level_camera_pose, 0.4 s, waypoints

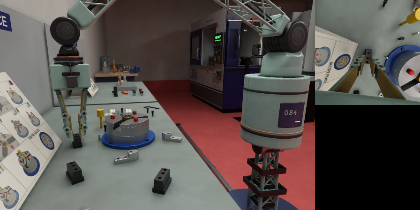R -290 259 710, 0 100 0, 90 0 43, 22. Camera 307, 0 22 98, 100 1 0
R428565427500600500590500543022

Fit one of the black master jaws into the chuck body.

R432546434500600500588500547012
